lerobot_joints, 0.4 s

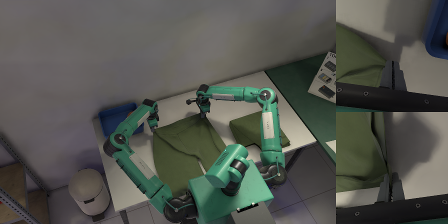R joints 110 23 -124 81 -61 74 -45, 654 -148 72, -12 -1 -99, 99 2 -12, 3. L joints 112 28 -124 83 -62 75 -46, 649 186 84, -12 1 -99, 99 0 -12, 2. Torso joints 527. Base. Camera -357 417 1650, 57 -19 -80, -32 -95 -1
{"right_j1.pos": 110.3, "right_j2.pos": 23.2, "right_j3.pos": -124.0, "right_j4.pos": 80.9, "right_j5.pos": -61.5, "right_j6.pos": 73.8, "right_j7.pos": -44.9, "right_grip.pos": 3, "left_j1.pos": 111.9, "left_j2.pos": 27.7, "left_j3.pos": -124.4, "left_j4.pos": 83.1, "left_j5.pos": -61.9, "left_j6.pos": 75.2, "left_j7.pos": -45.9, "left_grip.pos": 2, "t1.pos": 526.9, "forward.pos": 0.0, "left.pos": 0.0, "turn_left.pos": 0.0}

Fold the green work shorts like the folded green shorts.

{"right_j1.pos": 106.3, "right_j2.pos": 19.8, "right_j3.pos": -122.8, "right_j4.pos": 70.4, "right_j5.pos": -62.9, "right_j6.pos": 73.5, "right_j7.pos": -49.9, "right_grip.pos": 2, "left_j1.pos": 108.0, "left_j2.pos": 24.1, "left_j3.pos": -123.2, "left_j4.pos": 72.8, "left_j5.pos": -63.3, "left_j6.pos": 74.8, "left_j7.pos": -50.6, "left_grip.pos": 0, "t1.pos": 527.0, "forward.pos": 0.0, "left.pos": 0.0, "turn_left.pos": 0.0}
